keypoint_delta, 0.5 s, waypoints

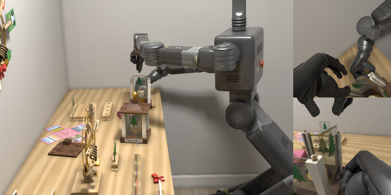R -48 706 2162, -17 74 -65, -98 -20 3, 0, tips 21 44 80, 17 48 124, 6 43 74, -10 40 66, -22 39 60. L -51 549 2142, -11 99 6, 7 7 -100, 24, tips 15 -27 125, 24 -67 125, 6 -67 125, -10 -41 66, -22 -39 60. Base. Camera 752, -1 32 95, 100 2 0

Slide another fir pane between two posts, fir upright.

R500506497t500500499i500500500r500500501l500500501 L500533501494500496496500506t500500500i500500500m500500500r500500500l500500500 B500500500
